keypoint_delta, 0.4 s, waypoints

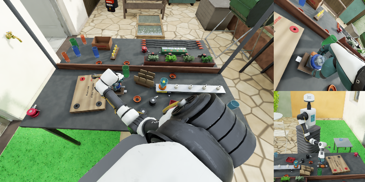R -146 649 522, 0 100 -1, 11 1 99, 62, tips 15 8 124, 24 85 125, 7 85 125, -10 40 66, -21 39 59. Base. Head -43 54. Camera 1530, 0 81 58, 100 0 0

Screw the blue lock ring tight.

R501500500566500526430499477t500499500i500501500m500500500r500500500l500500500 B500500500
